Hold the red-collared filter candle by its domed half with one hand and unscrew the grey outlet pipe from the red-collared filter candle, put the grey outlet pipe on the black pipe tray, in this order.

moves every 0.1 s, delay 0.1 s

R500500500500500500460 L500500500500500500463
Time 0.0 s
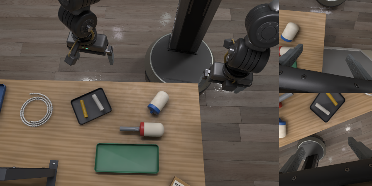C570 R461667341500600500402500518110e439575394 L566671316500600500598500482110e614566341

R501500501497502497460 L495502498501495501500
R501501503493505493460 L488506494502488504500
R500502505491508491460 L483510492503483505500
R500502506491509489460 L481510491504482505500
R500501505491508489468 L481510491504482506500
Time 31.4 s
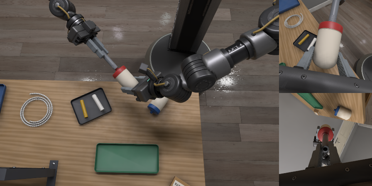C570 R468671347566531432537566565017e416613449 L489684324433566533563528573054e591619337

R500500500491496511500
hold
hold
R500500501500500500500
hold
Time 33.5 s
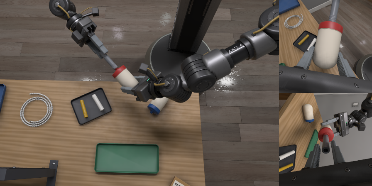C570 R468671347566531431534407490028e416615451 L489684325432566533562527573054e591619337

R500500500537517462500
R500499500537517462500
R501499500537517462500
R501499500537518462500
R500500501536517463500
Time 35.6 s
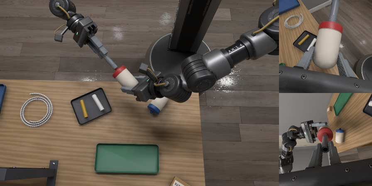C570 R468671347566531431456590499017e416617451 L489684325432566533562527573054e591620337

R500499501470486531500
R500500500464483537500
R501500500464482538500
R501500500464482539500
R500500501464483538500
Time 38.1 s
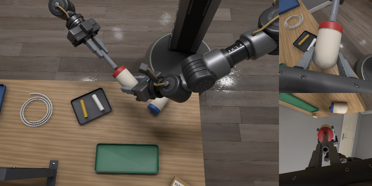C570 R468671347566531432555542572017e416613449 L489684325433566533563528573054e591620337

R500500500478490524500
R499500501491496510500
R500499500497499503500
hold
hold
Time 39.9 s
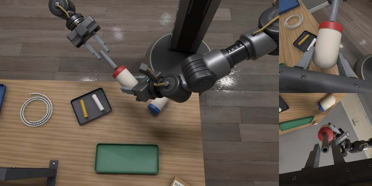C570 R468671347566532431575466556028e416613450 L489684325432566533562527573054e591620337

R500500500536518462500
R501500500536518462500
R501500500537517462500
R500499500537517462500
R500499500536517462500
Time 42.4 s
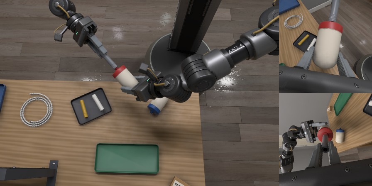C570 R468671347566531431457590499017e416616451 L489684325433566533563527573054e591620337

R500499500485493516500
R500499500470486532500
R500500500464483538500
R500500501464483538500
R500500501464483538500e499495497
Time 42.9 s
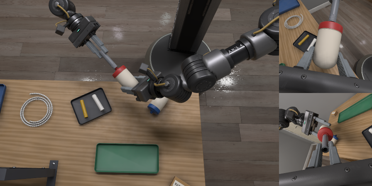C570 R468671347566531431429554456017e416616451 L489684325432566533563528573054e591620337

R500500501464483539500
R500500501463482539500
R500499500463482539500
R500499501464483538500
R500500501464483538500
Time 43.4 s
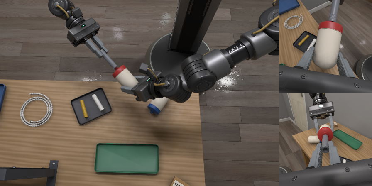C570 R468671348566531432444460428017e416615451 L489684325432566533563528573054e591620337

R500500501464483538500
R499500501463483539500
R499500501463483539500
R500500501463483539500
R500500501464484538500e500491497
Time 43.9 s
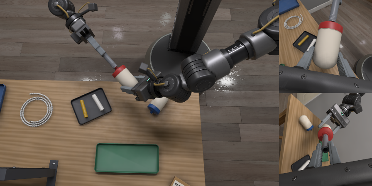C570 R468671348566531432513405470017e416614450 L489684325432566534563528573054e591620337

R499499501463483538500
R499499500464483538500
R499499500463483539500
R499500501463483538500e500492496
R499500501463483538500
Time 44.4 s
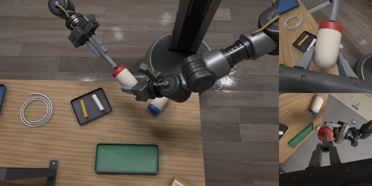C570 R467670348566531432570443542017e416612449 L488684325433566533563528573054e591620337

R499500501464483538500
R499500501464483538500
R499499501463483539500
R499500501464483538500e501488493
R499500501463483539500
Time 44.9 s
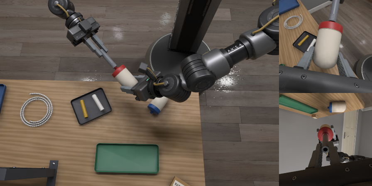C570 R467670348566531432558536573017e416609447 L488684325433566533563528573054e590620337

R500499501466484535500
R501498500479490522500
R500500500492496509500
hold
hold
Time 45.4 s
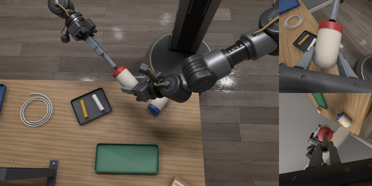C570 R467670348566532432521579557017e417605445 L489684325432566533562527573054e591620336

hold
Re499508507
Re499513511
R500499501e500511510
Re500510508
Re500510508
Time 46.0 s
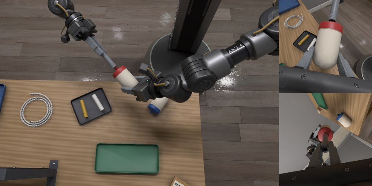C570 R467671348566532432521579557017e416609448 L489684325432566533562527573054e591620336

R500498501
R496498505
R493497508 L503501496500498499500
R493496508 L509503488500494498500
R495496506506503492500 L516506479500490496500
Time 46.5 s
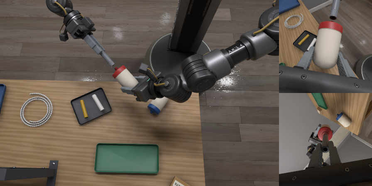C570 R465670350566532432521579557017e417607450 L489684324433566532562527574054e591620336

R498498503521510478500 L521509472500487494500
R500500501532515467500 L523510469500485493500
R500500500536517463500 L523510468500485493500
R497503495531516469500 L524510468500485493500
R492510482519513485500 L525511467500484493500
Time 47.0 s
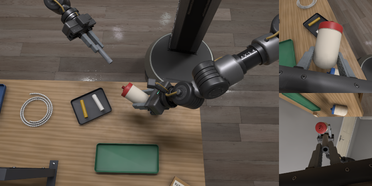C570 R464669352566531432559534573017e417606451 L499689310434574516545521587054e598619333

R488517471512510498500 L524512468500484493500
R483522464510510503500e501569498 L523515469501484493500
R480523461511510504500e506574486 L520520474500485492500
R480524459511510504500 L516527479500485492500
R482527460512511504500 L512533484500485493500
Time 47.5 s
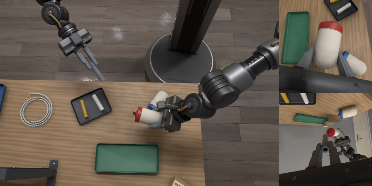C570 R456678336555543428576509564017e417633449 L512697293443582498521516596054e600621332

R484531463512511504500 L508537490500487494500
R486534468512510504500 L503535496500491496500
R488537478511510504500 L501530500499495498500
R491537488509509504500 L500525501
R495533497507507503500e509517489 L500518501
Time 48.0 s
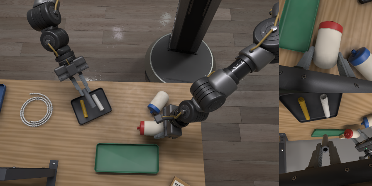C570 R448695318539560431587501550017e423651428 L515715288452587488502515599054e593632336

R498525500505506502500 L501512501500500500516
R500513501503503501500 L501506500
R500504501
hold
hold
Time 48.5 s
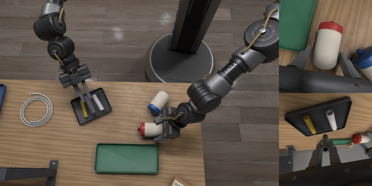C570 R447705317532567433590500543017e426656425 L515721288452587488502515599070e591637339

L500500500
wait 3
R499508500500500500507 L503491502
R498516500 L506480503
R500516500 L508468504
R500513500 L510462506
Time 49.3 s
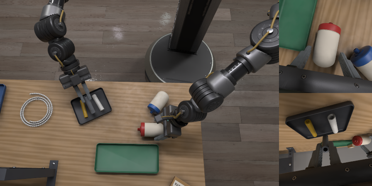C570 R446709317532567433590500543017e427658425 L516717289452587487502515599070e595633336

R499510504 L511459507
R497509507 L511460506
R496511508501500500507 L509464506
R497512507 L507470505
R497512507 L504482502
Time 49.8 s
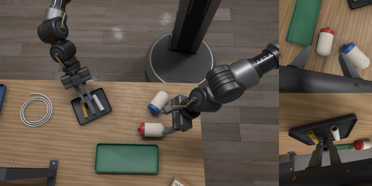C570 R445715319532567433590500543017e427659427 L522697292452587487502516599070e607616329

R498512506 L502495500
R498511504500500501500
R498510503
R499507502
R500505501500500500510
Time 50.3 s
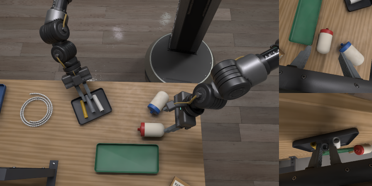C570 R444721322532567433590500543017e428661429 L523693293452587488502515599070e609613328

R500504501501500500503
R500503500501500500500
hold
hold
hold
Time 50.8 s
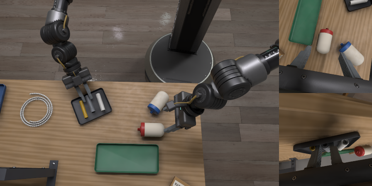C570 R444722322532567433590500543020e428662429 L523693293452587488502515599070e609613328

hold
hold
hold
hold
R499492503
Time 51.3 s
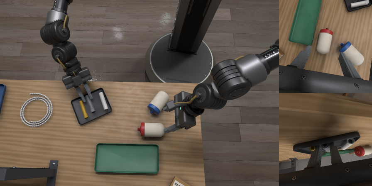C570 R444722322532567433590500543020e428662429 L523693293452587488502515599070e609613328

R498482506
R495472509
R494468513500500500539
R493466517
R492467518
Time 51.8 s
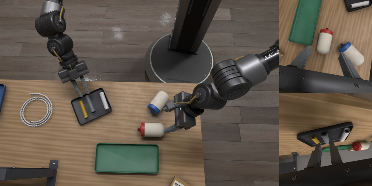C570 R442712326532567433590500543020e424655433 L523693293452587488502515599070e609613328

R491470517
R493476514
R497486508
R499495503
hold
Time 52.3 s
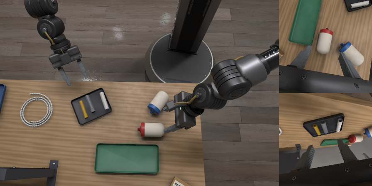C570 R438698334532567433590500543059e419643442 L523693293452587488502515599070e609613328

hold
hold
hold
hold
hold
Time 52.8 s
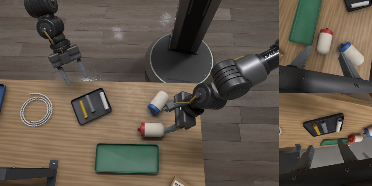C570 R438698334532567433590500543059e419642442 L523693293452587488502515599070e609613328

hold
hold
hold
hold
hold
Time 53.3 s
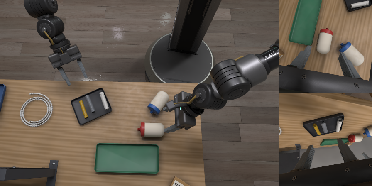C570 R438698334532567433590500543059e419642442 L523693293452587488502515599070e609613328

done
